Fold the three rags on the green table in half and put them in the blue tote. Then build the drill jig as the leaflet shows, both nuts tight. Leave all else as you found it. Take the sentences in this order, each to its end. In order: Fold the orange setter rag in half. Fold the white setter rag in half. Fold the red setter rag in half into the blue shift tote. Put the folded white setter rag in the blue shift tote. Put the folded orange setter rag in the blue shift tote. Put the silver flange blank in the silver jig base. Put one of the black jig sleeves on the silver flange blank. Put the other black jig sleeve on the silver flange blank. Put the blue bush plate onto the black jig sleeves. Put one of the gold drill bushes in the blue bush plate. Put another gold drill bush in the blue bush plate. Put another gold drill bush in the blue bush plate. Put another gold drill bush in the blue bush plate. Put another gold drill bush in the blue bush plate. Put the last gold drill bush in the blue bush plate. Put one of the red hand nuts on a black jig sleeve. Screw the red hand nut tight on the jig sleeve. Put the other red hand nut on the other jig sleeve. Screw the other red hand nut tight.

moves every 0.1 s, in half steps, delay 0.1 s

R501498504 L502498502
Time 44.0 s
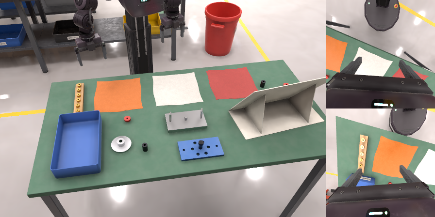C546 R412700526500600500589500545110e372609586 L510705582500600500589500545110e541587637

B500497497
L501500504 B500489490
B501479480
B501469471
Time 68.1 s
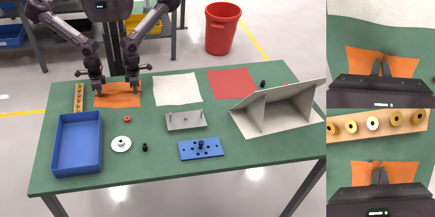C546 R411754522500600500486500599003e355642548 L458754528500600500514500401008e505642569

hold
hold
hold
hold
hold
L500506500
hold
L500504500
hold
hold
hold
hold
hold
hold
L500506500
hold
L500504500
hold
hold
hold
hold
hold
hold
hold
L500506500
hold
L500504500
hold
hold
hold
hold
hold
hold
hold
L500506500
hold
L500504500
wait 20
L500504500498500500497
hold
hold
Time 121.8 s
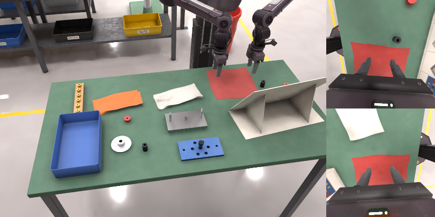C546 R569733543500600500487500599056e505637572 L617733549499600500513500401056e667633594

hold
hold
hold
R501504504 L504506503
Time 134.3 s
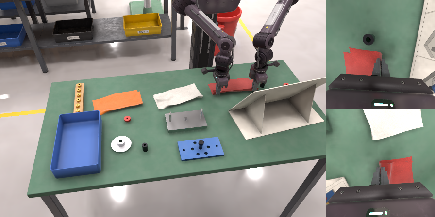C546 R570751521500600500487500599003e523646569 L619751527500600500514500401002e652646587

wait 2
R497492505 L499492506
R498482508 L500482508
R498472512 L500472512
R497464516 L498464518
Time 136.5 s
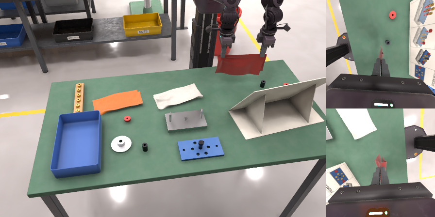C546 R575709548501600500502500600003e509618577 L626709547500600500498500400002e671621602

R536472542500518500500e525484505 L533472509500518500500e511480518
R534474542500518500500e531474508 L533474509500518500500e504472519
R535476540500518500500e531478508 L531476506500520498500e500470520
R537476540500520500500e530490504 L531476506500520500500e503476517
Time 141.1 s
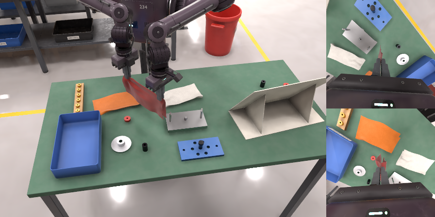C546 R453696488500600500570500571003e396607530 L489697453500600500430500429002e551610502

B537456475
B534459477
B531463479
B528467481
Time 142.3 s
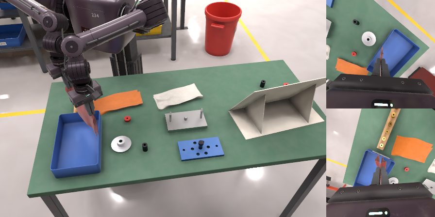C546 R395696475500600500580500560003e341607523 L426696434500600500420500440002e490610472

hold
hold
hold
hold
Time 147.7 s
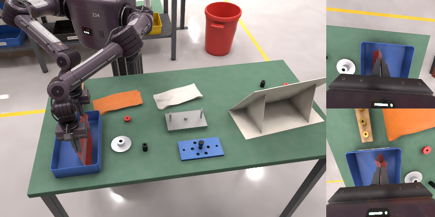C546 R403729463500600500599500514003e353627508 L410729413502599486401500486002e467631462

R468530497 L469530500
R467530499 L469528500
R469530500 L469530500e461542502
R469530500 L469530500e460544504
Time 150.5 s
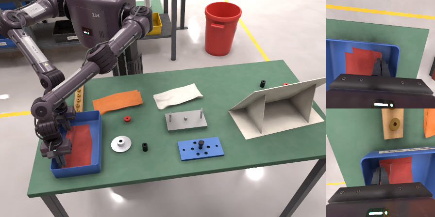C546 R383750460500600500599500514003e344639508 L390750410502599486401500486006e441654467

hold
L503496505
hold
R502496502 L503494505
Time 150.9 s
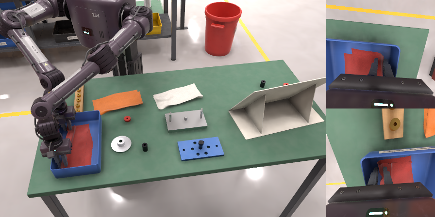C546 R383750460500600500599500514015e344639509 L390750410502599486401500486014e441654467

R502492502 L503492505
R500488502 L501488504
R497484504 L501484504
R499478504 L501478504
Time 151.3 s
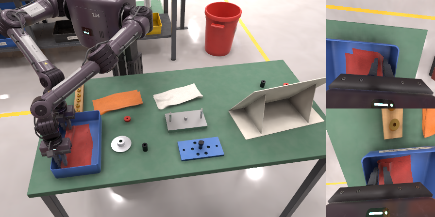C546 R383748460500600500599500514015e343638509 L390748410502599486401500486014e441653467

R500472502 L501472504
R502468502 L503466505
R505464503 L507464504
R509462504 L515464507
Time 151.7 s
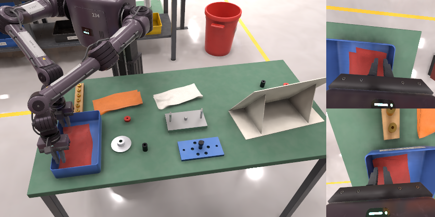C546 R383742460500600500599500514015e342635510 L390742410502599486401500486014e442649466

R517462506 L521460506
R525468505 L527466508
R533476507 L533476507
R531486506 L533486507
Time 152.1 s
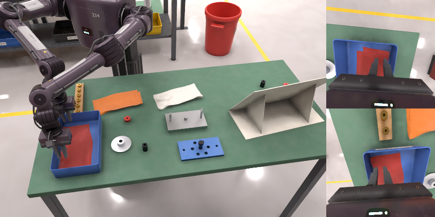C546 R387735460500600500599500514015e343631511 L394734411502599486401500486014e449643464

R525492505 L527492506
R515496505 L517494506
hold
hold
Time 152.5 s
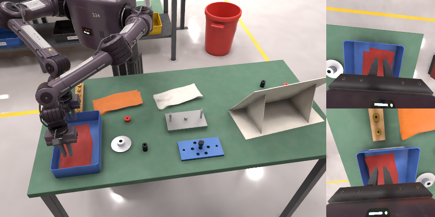C546 R392733461500600500599500514015e346630510 L400733411502599486401500486014e456640462

hold
R500498502
hold
L499500504
hold
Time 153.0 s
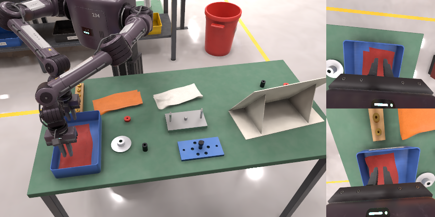C546 R392733461500600500599500514015e346630510 L399733411502599486401500486014e456640462

hold
hold
R502504502 L503502505
R505510503 L505510505
R508518502 L509518504
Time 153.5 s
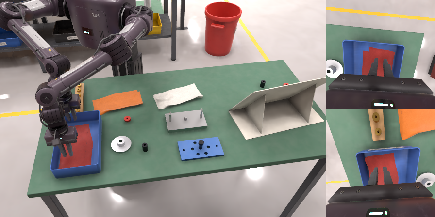C546 R393734461500600500599500514015e346631509 L399734411502599486401500486014e456641462

R510526500 L511522504
R510532500 L511530506
R510536502498500500500 L511538506
R510540502e514524491 L511540506
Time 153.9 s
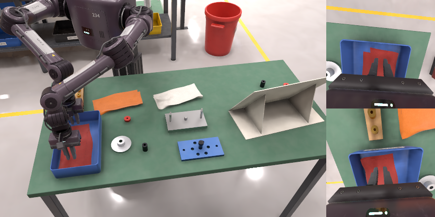C546 R395740461500600500599500514015e348635508 L402740412502599486401500486014e457643461

R510540502e516522491 L509538506
R506534501 L507534506
R504528503 L504526503
R501520504 L504520503
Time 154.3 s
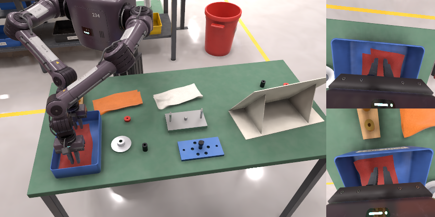C546 R397749460500600500599500514015e351639506 L403749412502599486401500486014e458648461

R499514504 L501514504
R500506502
hold
R500498502
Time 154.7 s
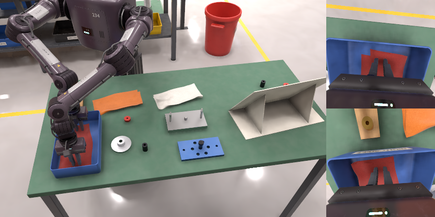C546 R397752460500600500599500514015e352642505 L403751412502599486401500486014e458650461

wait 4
R497498504
hold
hold
hold
R500500502
L500500502
R500502502 L500502502
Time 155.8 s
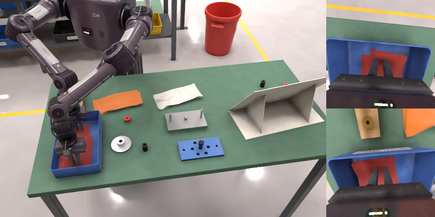C546 R397752460500600500599500514015e351642506 L403751412502599486401500486014e458650461

R500502502 L499504504
R499502504 L500502502
R499502504 L502502502
hold
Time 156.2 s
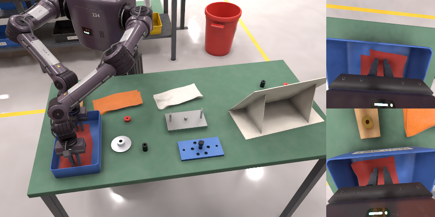C546 R397752460500600500599500514015e352642505 L403752412502599486401500486014e457651461

hold
hold
hold
R500500502 L502502502
R500502502
L502504502
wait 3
L501502504
R499502504 L503504505
R499502506500498500500 L505504507500498500500
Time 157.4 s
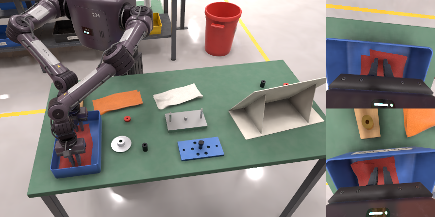C546 R397753460500600500599500514015e352643505 L403752412502599486401500486014e457651461

R498502508500496500500 L508504510500496500500
R498502510500494500500 L512502511500494500500
R498502512500494500500 L514504513500492500500
R498502512500494500500 L514504513500492500500
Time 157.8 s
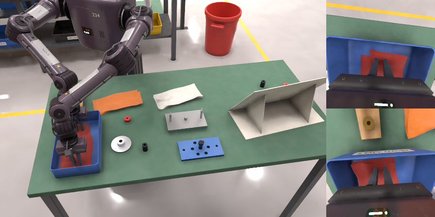C546 R396753461500600500599500517015e351642506 L404752413502599486401500483014e459650460

R498502512500492500500 L513504515500494498500
R498502512500492500500 L514504513500494498500
R498502510500494500500 L512504511500494500500
R498502508500496500500 L510504510500494500500
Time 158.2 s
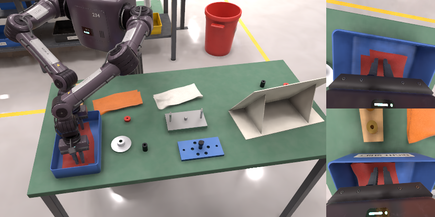C546 R396753463500600499598500522015e350642506 L407752415503599486402500478014e462650460

R498502508 L508504510
R499502506502498500500
hold
R499502504
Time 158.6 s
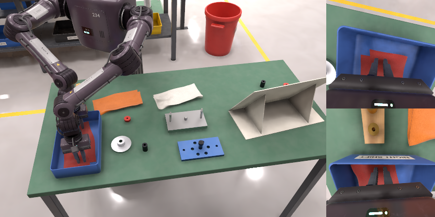C546 R396752464500600500597500524015e350642506 L408752416503599486403499476014e463650460

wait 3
R500502502500502500500 L502504502
R502504500500504500500 L500504500500504498500
R505504497500504500500 L497504495500506500500
R505504495500506500500 L493504493500506500500
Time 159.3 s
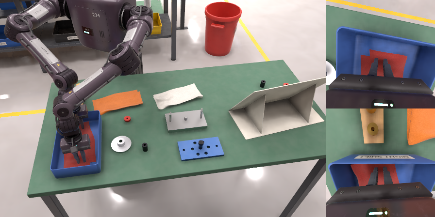C546 R396753463500600500598500522015e350642506 L408752416503599486403500478014e463650460

R506504493500508500500 L493504493500508500500
R506502493498508500500 L491502492500508500500
R506502493498508500500 L491502492500508500500
R505504495500508500500 L493502494500506500500
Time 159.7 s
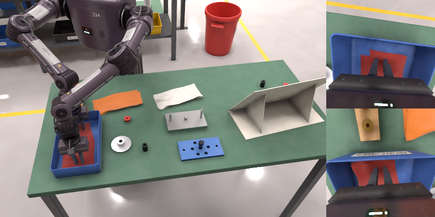C546 R398753462500600500599500517015e351643505 L406752414502599487401500483014e460650460

L496502497500504500500
R502502500500502500500
L500502500498502500500
hold
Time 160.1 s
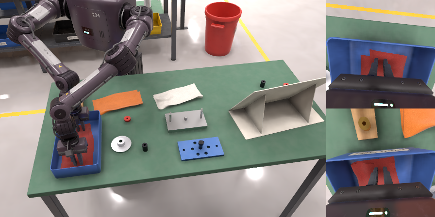C546 R398753461500600500599500514015e352643505 L405752413502599487401500486014e459651460

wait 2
R502498500 L502498500
R506492499498500500496 L502494500
R513488495 L503490496
R520484490500500500494 L506486493
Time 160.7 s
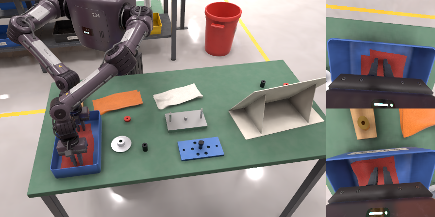C546 R399752461500600500599500514015e353643505 L405752412502599486401500486014e459650460

R529486488 L506486489
R536490485e528522492 L507490487
R539492481 L507492487
R537494481 L507494485
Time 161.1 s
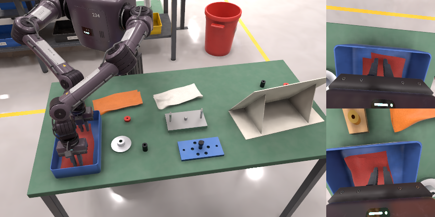C546 R405749457500600500599500514015e358645504 L406750409502599486401500486014e459649460

R532496484 L506496489
R527498489498500500500e527524495 L506496493
R518498491498500500493 L503496495
R511498496 L501498496
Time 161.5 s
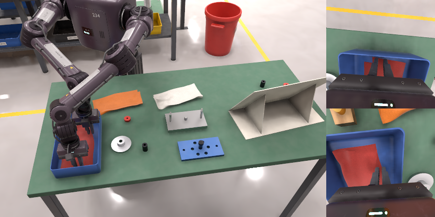C546 R413749453500600500599500514007e365648503 L408749406502599486401500486014e459649461

R506498499
hold
L501498504
hold
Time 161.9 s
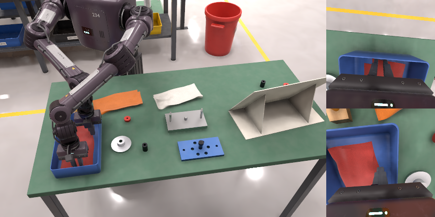C546 R414749452500600499599500514000e368649503 L408749405502599486401500486014e458650461

hold
R498502502 L501500504
R496504501 L501502504
R496506501 L501506504
R496508499 L501508504
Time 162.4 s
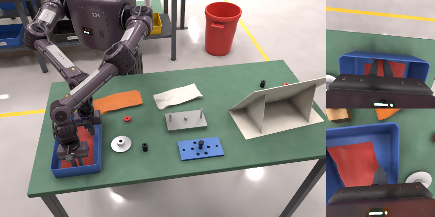C546 R414749452500600499599500514000e368650503 L408749405502599486401500486014e458650461

R496510499 L501508504
R494510499 L502506502500500502500
R496506501 L502506502
R498504502502500500500
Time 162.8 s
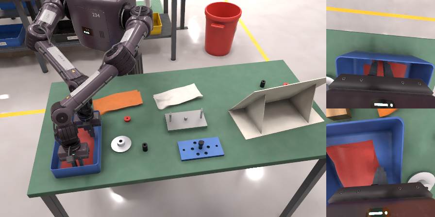C546 R413752451500600499599500514000e368651503 L408751405501599486401500486014e458651461

L501500504
hold
hold
hold
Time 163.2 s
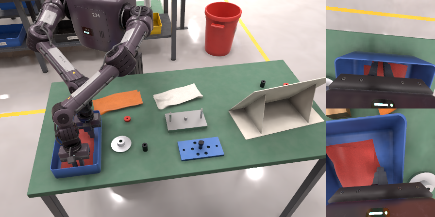C546 R413752451500600500599500514000e369652503 L409752405501599486401499486014e459651461

R497500504 L499500504
L499502504
R499500504 L501502504
R500502502 L501504504
hold
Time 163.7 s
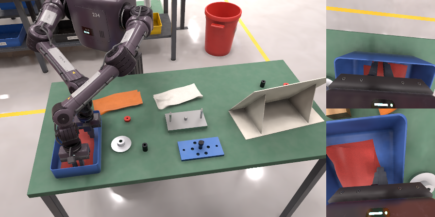C546 R413753451500600500599500514000e369652503 L409752405501599486401499486014e458652461

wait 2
R499502504
hold
L503504505500498498500
L507504507
L509504508500496500500
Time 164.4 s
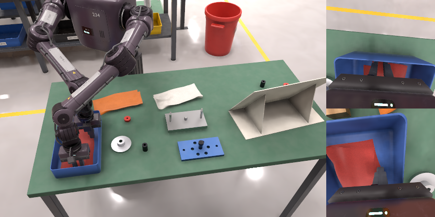C546 R413753451500600500599500514000e370652503 L409752405501599486401499486014e458652461

L513504509500494500500
L514504511500494498500
L516504513502494498500
L516506513502492498500
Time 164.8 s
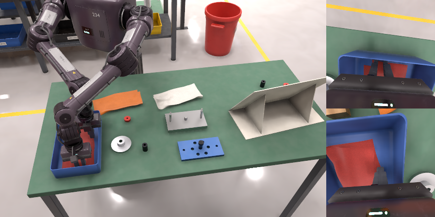C546 R413753451500600500599500514000e370652503 L410752406502599486402499482014e461651460

L516506511500492498500
L514504511500494498500
L512506511500496498500
L509506508500496500500
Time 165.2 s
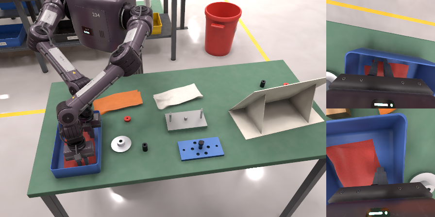C546 R413753451500600500599500514000e370652503 L413752408502599486403499477014e464651460

L507506507
hold
hold
hold
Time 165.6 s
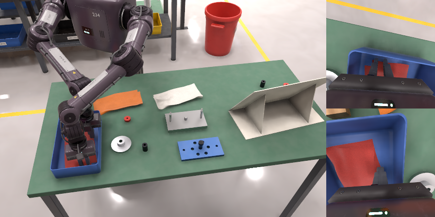C546 R413753451500600500599500514000e370652503 L414752408502599486403498475014e465651459

R497492504 L503496507
R495480503 L503484507500500498503
R493466503 L501466506
R492454509498500500510 L498450510500502498511
R489440516498500500509 L499440514500506498500
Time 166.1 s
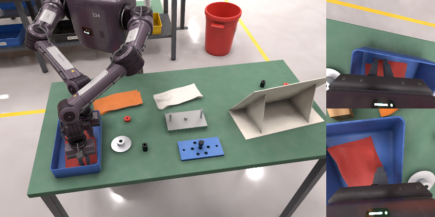C546 R413749450500600500599500514000e368650503 L414749409503599487403499475014e467649459

R485434525500498500525 L500434518500508498522
R482440537500492500500 L507440526504504501500
R482450547500484500528 L517448536508496502507
R482456549500476500500e456462515 L526456542510484500500
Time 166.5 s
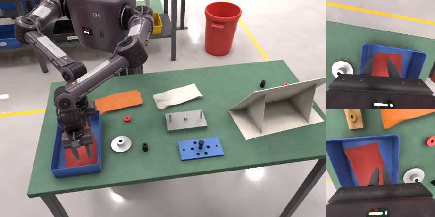C546 R410736455500600499599500516010e359641504 L415736412502599488402500479039e471641459

R484460548502472500528e464464515 L528460542512476502503e526478503
R486470540502476500500e473474513 L525468538512478502500e521472506
R488476530500480500504 L520476531510480502500e513476505
R491484523500484500500 L514484523508484502500e507486504
